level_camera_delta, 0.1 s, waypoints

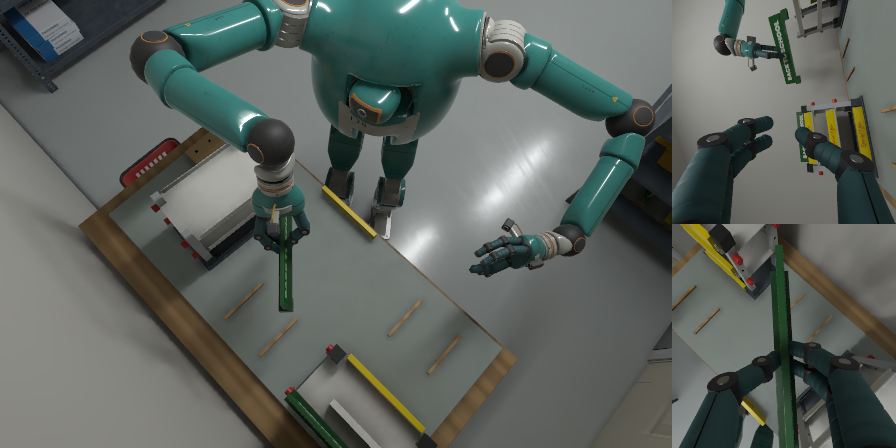R -88 820 258, 1 93 -38, -100 0 -3, 2, tips 0 -9 145, 12 10 146, -12 10 146. L 310 895 240, -93 -24 -29, -14 94 -32, 24, tips 0 21 146, 12 -20 147, -12 -20 147. Base. Camera 1092, 1 94 34, 100 -1 0

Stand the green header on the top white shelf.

R449444546501545500498t500523487i500482492m500482491 L500500500499500500500t500500500i500501499m500500500 B500500500
